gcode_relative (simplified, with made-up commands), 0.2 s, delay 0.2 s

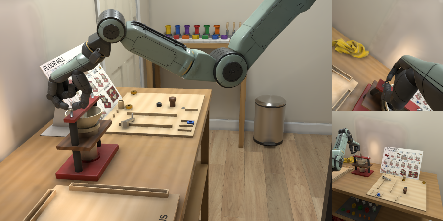R 422 634 211, 3 2 -100, 76 64 4, 1, tips 22 41 129, 24 69 131, 8 53 79, -14 51 70. Base. Camera -524 1048 582, 73 -58 -36, -63 -77 -3

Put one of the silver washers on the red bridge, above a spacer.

G91 G1 X0.1 Y0.2 Z-4.9 A0.0 B0.0 C0.0 S0.5
